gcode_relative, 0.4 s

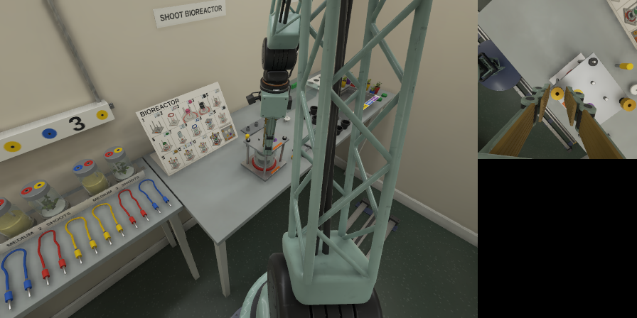R 448 -360 186, 0 0 -100, 71 -71 0, 34. Base. Camera 41 155 738, 54 -48 -69, -67 -74 0

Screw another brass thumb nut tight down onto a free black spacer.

G91 G1 X0.0 Y0.0 Z0.0 A0.0 B0.0 C34.7 S33.6
